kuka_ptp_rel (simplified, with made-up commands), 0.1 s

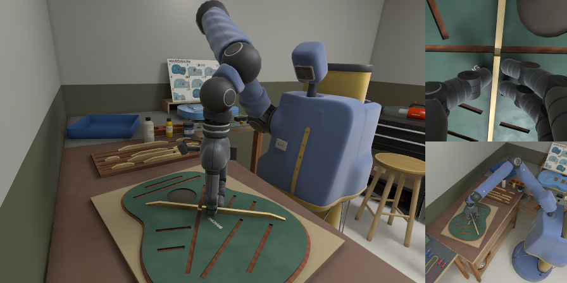R joints 140 0 -124 93 -52 47 -40, 718 158 42, 1 1 -100, -71 -71 -2, 10, tips 0 -17 177, 15 15 178, -15 15 178. Torso joints 346. Base. Camera 1038 541 377, -60 -73 -33, -78 62 3

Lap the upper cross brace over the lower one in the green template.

GRIP(13.6)
